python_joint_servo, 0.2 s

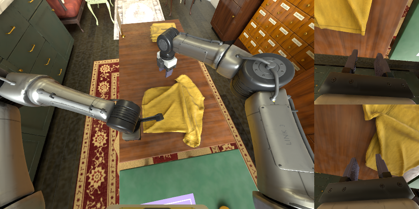R joints 98 11 -105 62 103 -81 -77, 644 -46 132, 1 0 -100, -81 -59 -1, 45. L joints 101 32 -101 138 92 -80 20, 316 88 131, 0 0 -100, -100 -8 0, 45. Torso joints 232. Base. Head 0 64. Camera 222 0 575, 44 0 -90, 0 -100 0
right.servo_j([1.703, 0.185, -1.835, 1.088, 1.798, -1.414, -1.336])
right.gripper.move(0.045)
left.servo_j([1.758, 0.553, -1.765, 2.408, 1.609, -1.393, 0.348])
left.gripper.move(0.045)
torso.move(0.232)
base.move(0.000, 0.000, 0.000)
head.move(0.000, 1.118)

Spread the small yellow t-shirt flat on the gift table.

right.servo_j([1.684, 0.162, -1.823, 1.132, 1.777, -1.404, -1.417])
left.servo_j([1.736, 0.533, -1.783, 2.392, 1.569, -1.386, 0.366])
